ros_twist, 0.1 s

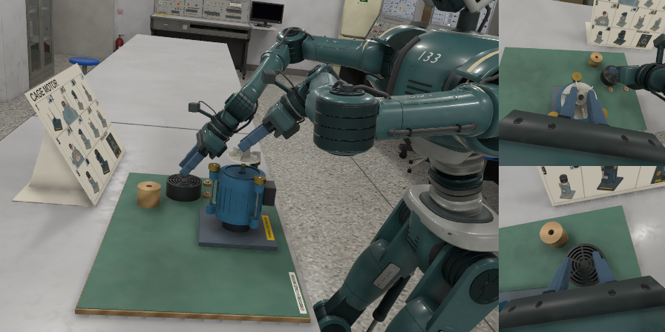R 568 -204 88, 59 2 -81, 5 -100 1, 41. L 443 -24 223, 66 -17 -73, -26 -97 0, 19. Base. Camera 571 962 540, -13 -93 -35, -99 10 11

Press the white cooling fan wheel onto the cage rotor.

right_twist: {linear: {x: 0.000, y: 0.000, z: 0.000}, angular: {x: 0.00, y: 0.00, z: 0.00}}
right_gripper: {position: 0.041}
left_twist: {linear: {x: 0.000, y: 0.000, z: -0.021}, angular: {x: 0.00, y: 0.00, z: 0.00}}
left_gripper: {position: 0.009}
cmd_vel: {linear: {x: 0.000, y: 0.000}, angular: {z: 0.00}}
